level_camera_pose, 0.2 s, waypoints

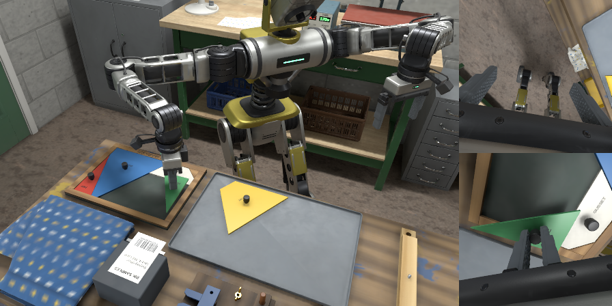R -151 708 735, -2 100 -4, -24 4 97, 16. L 442 536 803, 0 100 0, -92 0 -39, 110. Base. Camera 1627, 1 63 77, 100 -1 0
R462677434498600496476504597016 L611634451500600500408500461110 B500500500

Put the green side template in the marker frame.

R461680434498600496482504598008
